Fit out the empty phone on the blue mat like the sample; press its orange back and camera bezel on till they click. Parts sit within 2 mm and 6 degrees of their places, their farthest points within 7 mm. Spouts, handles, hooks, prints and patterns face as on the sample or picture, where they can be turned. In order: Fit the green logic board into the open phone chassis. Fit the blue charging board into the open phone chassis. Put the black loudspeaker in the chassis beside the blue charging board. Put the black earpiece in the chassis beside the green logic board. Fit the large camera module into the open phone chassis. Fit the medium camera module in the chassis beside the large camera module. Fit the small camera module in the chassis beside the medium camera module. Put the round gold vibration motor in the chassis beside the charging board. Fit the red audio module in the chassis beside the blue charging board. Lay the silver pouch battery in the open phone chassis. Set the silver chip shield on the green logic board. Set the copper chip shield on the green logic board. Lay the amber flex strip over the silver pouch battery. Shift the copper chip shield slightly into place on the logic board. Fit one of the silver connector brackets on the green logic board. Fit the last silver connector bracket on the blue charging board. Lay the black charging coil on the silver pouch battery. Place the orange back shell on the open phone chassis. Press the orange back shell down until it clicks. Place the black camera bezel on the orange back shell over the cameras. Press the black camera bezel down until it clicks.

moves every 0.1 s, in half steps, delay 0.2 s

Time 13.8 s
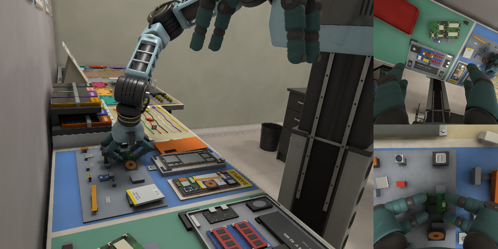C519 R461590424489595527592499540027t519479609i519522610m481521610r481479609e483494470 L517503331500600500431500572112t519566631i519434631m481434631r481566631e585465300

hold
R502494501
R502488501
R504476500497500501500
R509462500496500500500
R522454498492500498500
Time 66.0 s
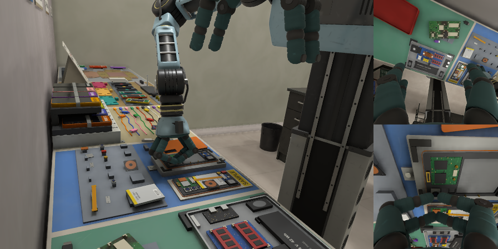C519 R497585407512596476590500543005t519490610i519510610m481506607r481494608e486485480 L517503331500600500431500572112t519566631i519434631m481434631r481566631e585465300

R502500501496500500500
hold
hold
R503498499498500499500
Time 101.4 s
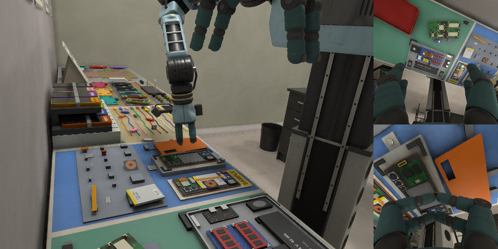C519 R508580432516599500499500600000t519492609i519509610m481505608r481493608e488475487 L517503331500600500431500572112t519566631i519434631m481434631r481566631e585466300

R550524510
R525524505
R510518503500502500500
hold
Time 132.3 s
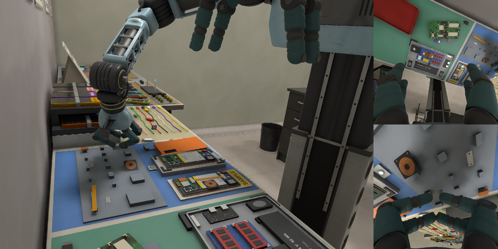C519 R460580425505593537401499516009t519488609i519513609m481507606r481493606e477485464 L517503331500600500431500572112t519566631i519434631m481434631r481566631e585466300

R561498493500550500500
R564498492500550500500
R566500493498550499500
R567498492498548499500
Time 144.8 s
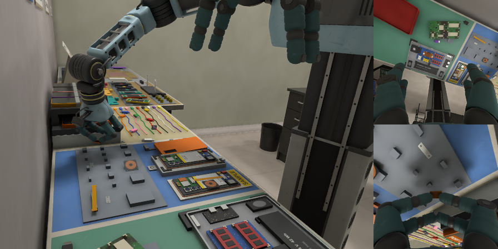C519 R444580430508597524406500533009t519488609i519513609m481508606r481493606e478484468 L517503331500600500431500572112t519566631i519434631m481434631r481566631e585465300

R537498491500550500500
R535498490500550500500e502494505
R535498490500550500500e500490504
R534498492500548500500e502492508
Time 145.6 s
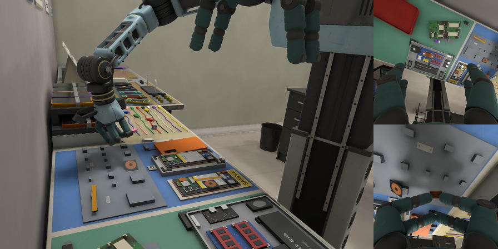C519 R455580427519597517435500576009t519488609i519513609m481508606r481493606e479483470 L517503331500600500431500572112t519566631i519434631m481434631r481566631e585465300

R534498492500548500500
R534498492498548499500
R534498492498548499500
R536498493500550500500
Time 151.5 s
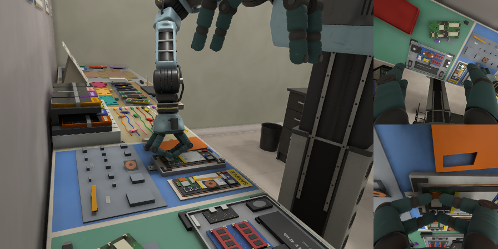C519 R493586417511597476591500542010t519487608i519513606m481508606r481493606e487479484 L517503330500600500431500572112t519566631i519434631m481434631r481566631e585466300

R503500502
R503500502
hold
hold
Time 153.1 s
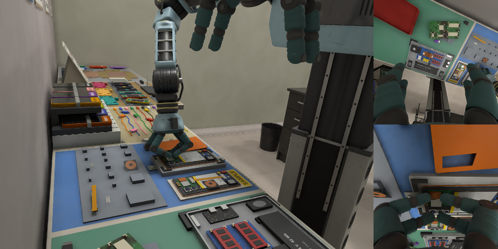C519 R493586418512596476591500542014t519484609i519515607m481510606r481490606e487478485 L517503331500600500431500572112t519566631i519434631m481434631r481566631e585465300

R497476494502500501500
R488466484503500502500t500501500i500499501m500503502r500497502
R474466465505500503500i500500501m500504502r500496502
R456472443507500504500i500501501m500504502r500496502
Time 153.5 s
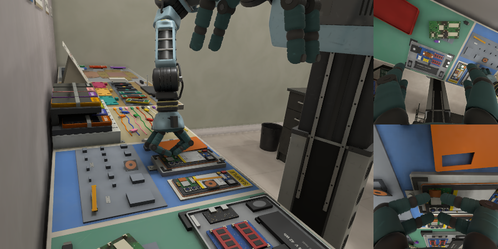C519 R493584418512596476591500542015t519484609i519514607m481510606r481490606e487477485 L517503331500600500431500572112t519566631i519434631m481434631r481566631e585465300

R439484424511500504500e467532445
R426492408515500506500r500498501
R419496399517500507500m500501501
R417496395516502509500
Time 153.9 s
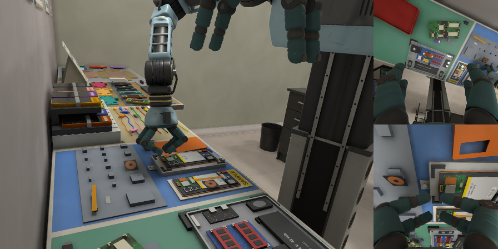C519 R487580410510597479591500542014t519485609i519515608m481514608r481486608e485479482 L517503331500600500431500572112t519566631i519434631m481434631r481566631e585465300

R418496394516502509500
R418496394516502509500
R420498397516502509500
R423502404516502509500e487524376
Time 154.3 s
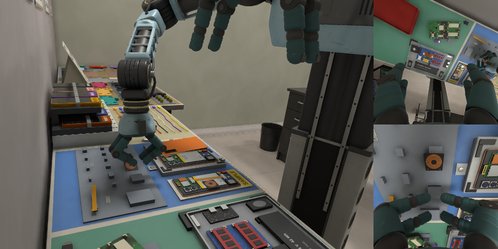C519 R471580391506599490591499541014t519485609i519515608m481515609r481485609e478489461 L516503331500600500431500572112t519566631i519434631m481434631r481566631e585465300

R434510417511502509500
R449520437509500508500
R466526458
R484530479
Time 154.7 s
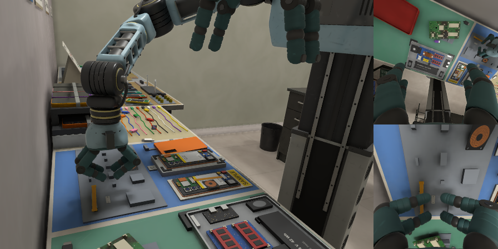C519 R460580377503600497591498541014t519485609i519515608m481515609r481485609e476492445 L516503330500600500431500572112t519566631i519434631m481434631r481566631e585465300

R495524493
R500514500501502503500
hold
hold
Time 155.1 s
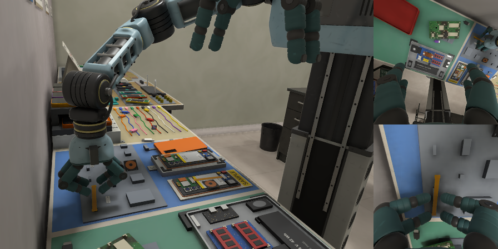C519 R456585371501600500591499541014t519485609i519515608m481515609r481485609e478495436 L517503331500600500431500572112t519566631i519434631m481434631r481566631e585465300

hold
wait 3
R502504501
R500510500
R501516498
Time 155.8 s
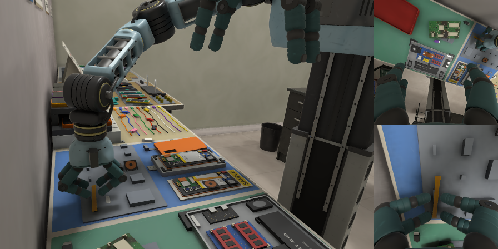C519 R455586371500600500592500540014t519485609i519515608m481515609r481485609e478496436 L517503331500600500431500572112t519566631i519434631m481434631r481566631e585465300

R503516499499498502500
R502514501
R502510501
hold
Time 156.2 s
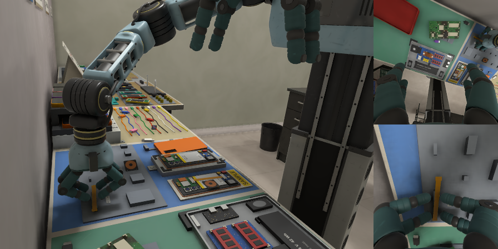C519 R455588371500600500591500540014t519485609i519515608m481515609r481485609e479497435 L517503330500600500431500572112t519566631i519434631m481434631r481566631e585465300

hold
hold
hold
Rt500505500i500496501m500495500r500505501
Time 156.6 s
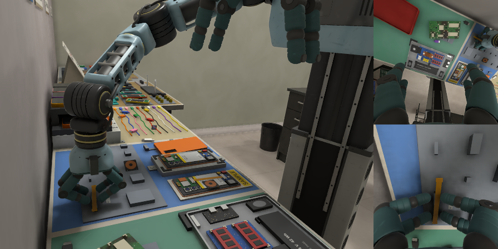C519 R455589371500600500591500541014t519485609i519515608m481515609r481485609e479497434 L517503331500600500431500572112t519566631i519434631m481434631r481566631e585465300

hold
Rt500505500i500495500m500495500r500505500
Rt500505500i500495500m500495500r500505500
Rt500505500i500495500m500495500r500505500
Rt500505500i500495500m500495500r500505500
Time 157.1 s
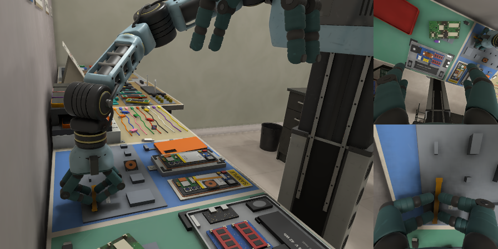C519 R455589371500600500591500541004t519490609i519511609m481510609r481490609e479497434 L517503331500600500431500572112t519566631i519434631m481434631r481566631e585465300

Rt500501499i500499499m500499499r500501499
Rt500501498i500498498m500498498r500502498
R502496501
R503486502t500503499i500497498m500496498r500503498
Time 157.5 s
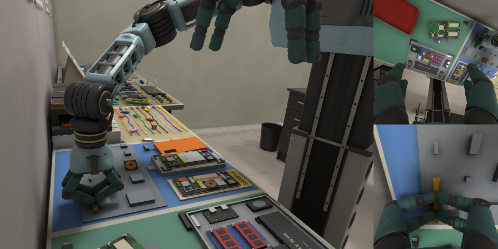C519 R455589371500600500591500541000t519493609i519508609m481508609r481493609e479497434 L517503331500600500431500572112t519566631i519434631m481434631r481566631e585466300

R505472503500496500500
R511458509500490500500
R520452518500480500500
R532456529500474500500
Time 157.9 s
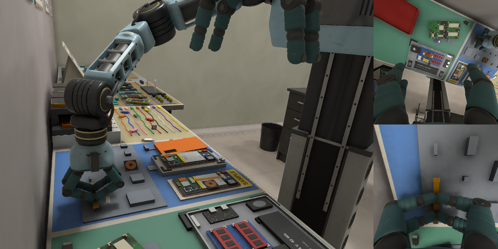C519 R455587371500600500591500542000t519494609i519508609m481507609r481493609e479496435 L517503330500600500431500572112t519566631i519434631m481434631r481566631e585466300

R544468543500466500500
R555480554501460498500
R562490560501456498500
R565496564501454498500
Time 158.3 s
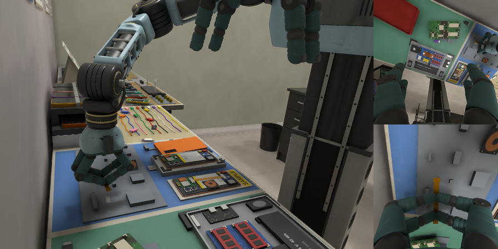C519 R460580376499600500583501555000t519494609i519508609m481507609r481493609e476492443 L517503331500600500431500572112t519566631i519434631m481434631r481566631e585466300

R564498561501452498500
R562498560501450498500
R561500559501450498500
R560500557500450500500
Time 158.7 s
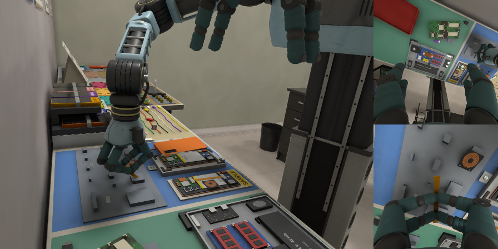C519 R471580388500600500563501578000t519494609i519508609m481507609r481493609e476489456 L517503331500600500431500572112t519566631i519434631m481434631r481566631e585466300

R560500557500452500500
R560500557500452500500
R559498559503452499500
R559498559503452499500
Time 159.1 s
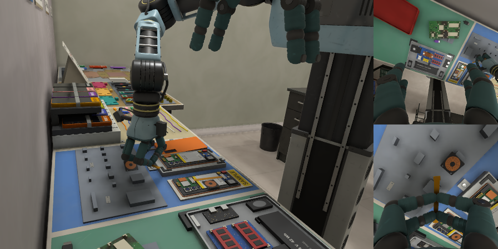C519 R480580396499600499542501591000t519494609i519508609m481507609r481493609e477487463 L517503331500600500431500572112t519566631i519434631m481434631r481566631e585466300

R560498557501452498500
R560500557501452498500
R561500559500452500500
R564500561500450500500
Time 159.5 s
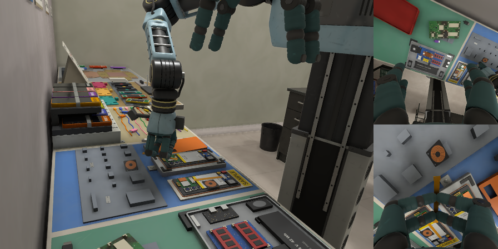C519 R490580407500600500512500599000t519494609i519508609m481507609r481493609e480484472 L517503331500600500431500572112t519566631i519434631m481434631r481566631e585466300

R565500564500452500500
R567502565500452500500
R562510560501458498500
R556520552501464498500
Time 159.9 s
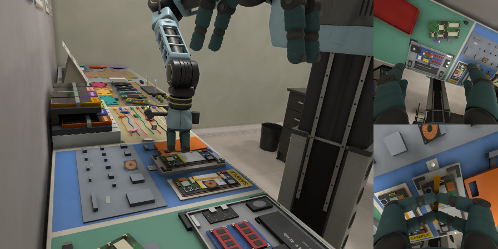C519 R500580418499600499483500599000t519494609i519508609m481507609r481493609e483481479 L517503331500600500431500572112t519566631i519434631m481434631r481566631e585466300

R541526537501474498500e502502501
R523528520500484500500
R509522508
hold
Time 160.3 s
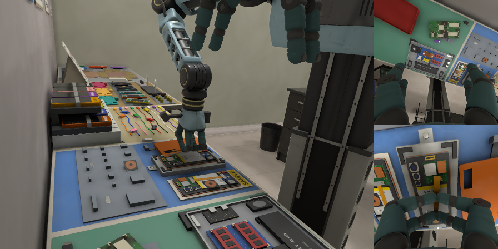C519 R507584425500600500466500594000t519494609i519508609m481507609r481493609e485481481 L517503331500600500431500572112t519566631i519434631m481434631r481566631e585466300

hold
hold
hold
hold
hold
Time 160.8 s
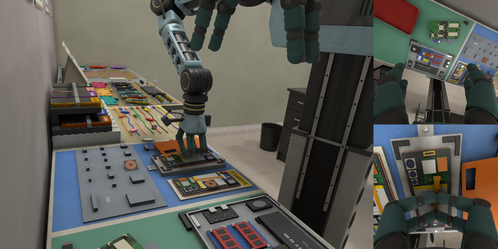C519 R507585426500600500465500594000t519494609i519508609m481507609r481493609e484482480 L517503331500600500431500572112t519566631i519434631m481434631r481566631e585466300

hold
R504500500502498501500
R506500501
R508500502500496500500
R506500501500496500500
R504502500
R504502500
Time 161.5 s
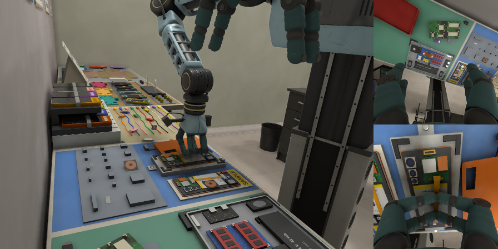C519 R508586426500600500464500593000t519494609i519508609m481507609r481493609e484482480 L517503331500600500431500572112t519566631i519434631m481434631r481566631e585466300

R503502499500498500500
R503504499
R503506499
hold
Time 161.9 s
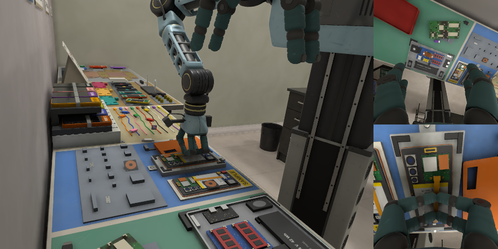C519 R508586426500600500463500593000t519494609i519508609m481507609r481493609e484482479 L517503331500600500431500572112t519566631i519434631m481434631r481566631e585466300

R502504501
hold
hold
hold
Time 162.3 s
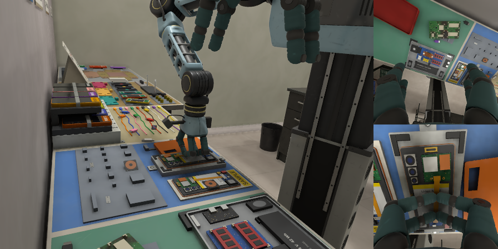C519 R508587426500600500462500593000t519494609i519508609m481507609r481493609e484483479 L517503331500600500431500572112t519566631i519434631m481434631r481566631e585466300

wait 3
Rt500501498m500498498r500502498
Rt500497499i500501499m500502499r500498499
Rt500493500i500505500m500506500r500494500
Rt500492500i500506500m500507500r500493500
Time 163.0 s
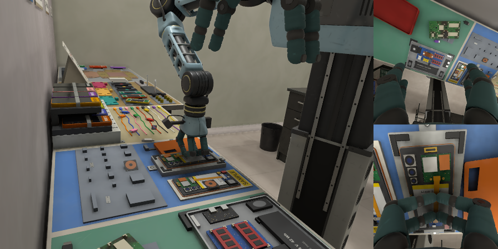C519 R508587426500600500462500593000t519493609i519508609m481507609r481493609e484483479 L517503331500600500431500572112t519566631i519434631m481434631r481566631e585466300

hold
Ri500503500
hold
hold
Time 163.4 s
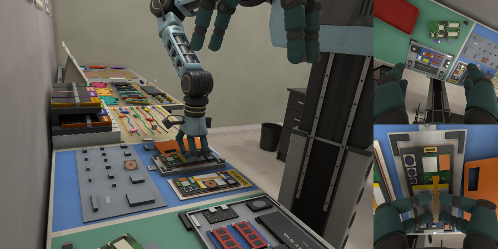C519 R508587426500600500462500593012t519486609i519514609m481514609r481486609e484483479 L517503331500600500431500572112t519566631i519434631m481434631r481566631e585466300

R503494499
R503488499
R503484499
hold
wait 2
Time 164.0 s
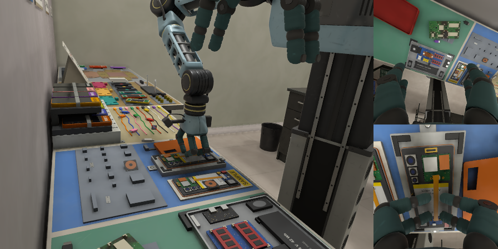C519 R508586426500600500462500593013t519486609i519514609m481514609r481486609e484482480 L517503331500600500431500572112t519566631i519434631m481434631r481566631e585466300

hold
R503492499t500505500i500495500m500495500r500505500
R502486501501498498500
R493474501504498493500t500505500i500495500m500495500r500505500
R482470499507498488500t500505500i500495500m500495500r500505500
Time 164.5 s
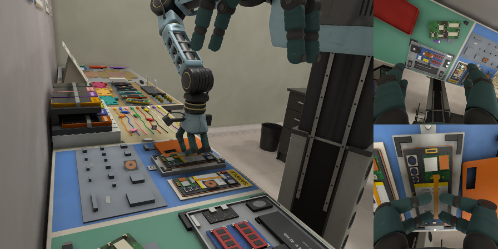C519 R508584426500600500462500593006t519489609i519511609m481511609r481489609e484481480 L517503331500600500431500572112t519566631i519434631m481434631r481566631e585466300

R465474496508498482500t500505500i500495500m500495500r500505500
R451484493508496477500t500503500i500498500m500498500r500503500
R447496493508496477500t500501499i500497498m500497498r500503498
R451504493507496479500t500502499m500497498r500503498
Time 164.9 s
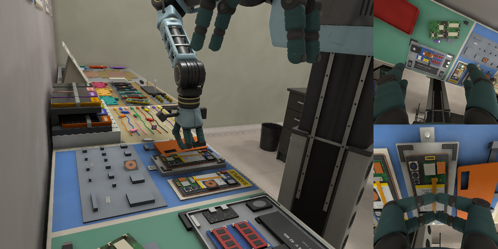C519 R503580426509599505461499592000t519494609i519507609m481507609r481493609e484478482 L517503331500600500431500572112t519566631i519434631m481434631r481566631e585466300

R469512494505498487500i500497498
R483514497
R497510498501500498500
hold
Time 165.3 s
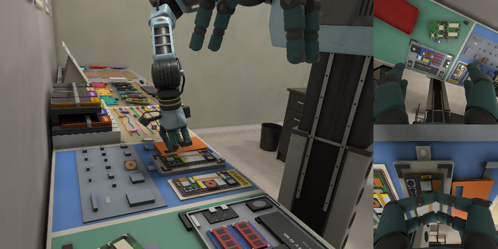C519 R497582424519598508459500591000t519494609i519507609m481506609r481494609e483479479 L516503331500600500431500572112t519566631i519434631m481434631r481566631e585466300

hold
hold
Rt500501499r500502499
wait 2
R502506501t500501499m500498499
R502514501i500498499
R502516501
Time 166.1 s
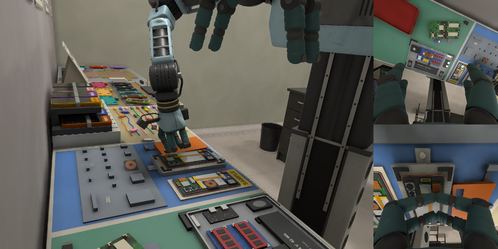C519 R497583424519598508459500591000t519494609i519507609m481506609r481494609e483480478 L517503331500600500431500572112t519566631i519434631m481434631r481566631e585466300

R503514499t500500499
R503510499i500498498
hold
Rt500501499r500501498
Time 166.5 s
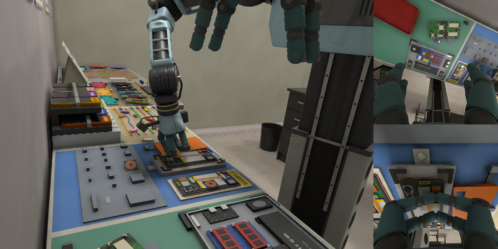C519 R497585425519598508459500591000t519494609i519507609m481506609r481494609e482481477 L517503331500600500431500572112t519566631i519434631m481434631r481566631e585466300

R504502500r500502498
hold
R504500500
R504500500t500501500
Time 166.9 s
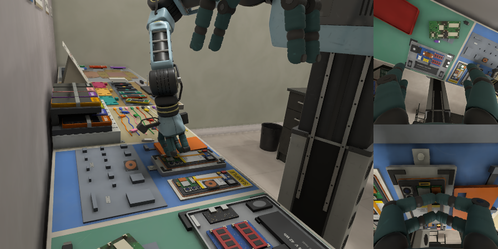C519 R497586424519598508459500591000t519493608i519506608m481506609r481493609e482481477 L517503331500600500431500572112t519566631i519434631m481434631r481566631e585466300

Rt500502500i500498500r500503499
R504502500
R504506500
R503508499m500497498
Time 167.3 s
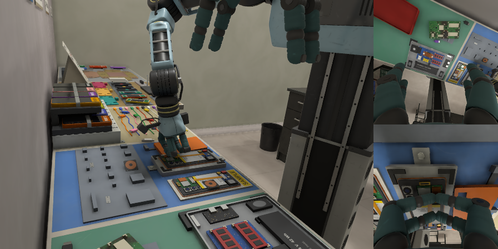C519 R497586424519598508459500591000t519494608i519506608m481506609r481494609e482481477 L517503331500600500431500572112t519566631i519434631m481434631r481566631e585466300

R502510501
hold
R502508501
R502504501
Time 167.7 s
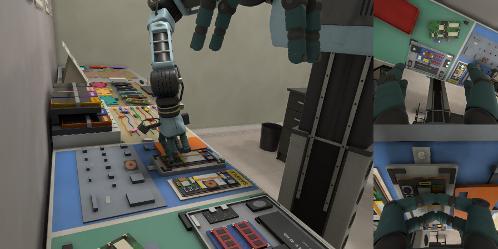C519 R497586424518598508459500591000t519494608i519506608m481506609r481494609e482481477 L517503331500600500431500572112t519566631i519434631m481434631r481566631e585466300

R502500501
R502496501
R502492501
R502486501
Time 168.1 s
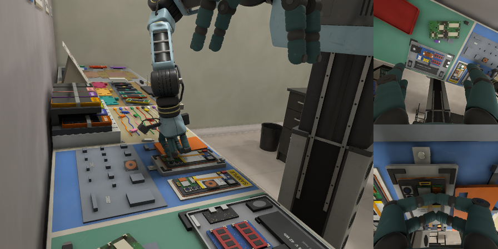C519 R497586424518598508459500591000t519494608i519506608m481506609r481494609e482481477 L517503330500600500431500572112t519566631i519434631m481434631r481566631e585466300

R503480499
R503478499
R504478500i500497498
R504484500
